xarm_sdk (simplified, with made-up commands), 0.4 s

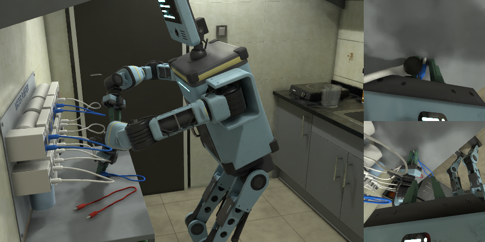R 423 -255 982, 6 61 -79, -69 -55 -48, 34. L 511 -124 796, 34 -28 -90, -63 -77 0, 26. Base. Camera 525 1448 1532, -23 -92 -31, -97 25 -1
right.set_servo_cartesian([423.2, -254.8, 981.6, -148.9, 22.6, -38.3])
right.set_gripper_position(262)
left.set_servo_cartesian([510.9, -123.9, 796.1, 179.8, -25.9, -39.2])
left.set_gripper_position(204)
base.move(0.0, 0.0, 0.0)

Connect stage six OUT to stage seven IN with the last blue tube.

right.set_servo_cartesian([423.1, -254.8, 981.8, -148.9, 22.6, -38.3])
left.set_servo_cartesian([507.6, -120.8, 794.2, 179.8, -25.7, -39.2])
base.move(0.0, -0.1, 0.0)
